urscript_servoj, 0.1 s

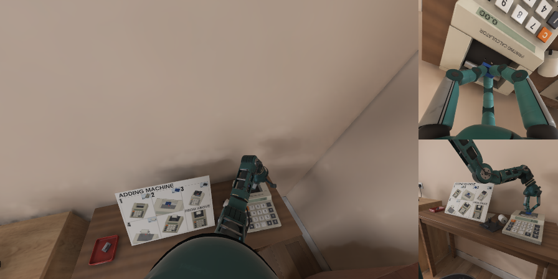R joints 21 28 74 -33 -79 -123, 518 -236 99, 0 0 -100, -20 98 0, 6, tips 0 -12 151, 10 6 152, -10 6 152. Torso joints 720. Base. Head 3 45. Camera 111 4 858, 71 3 -70, 4 -100 0
servoj([0.3745, 0.4928, 1.2862, -0.5798, -1.3869, -2.1485])
rq_move(244)
set_thumb([0.000, -0.012, 0.151])
set_index([0.010, 0.006, 0.152])
set_middle([-0.010, 0.006, 0.152])
set_torso([0.720])
set_base([0.000, 0.000, 0.0000])
set_head([0.0440, 0.7794])

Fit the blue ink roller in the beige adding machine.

servoj([0.3786, 0.4923, 1.2248, -0.5774, -1.3360, -2.1181])
rq_move(255)
set_thumb([0.000, -0.003, 0.147])
set_index([-0.003, -0.002, 0.144])
set_middle([0.002, -0.002, 0.144])
set_base([0.000, 0.000, -0.0001])
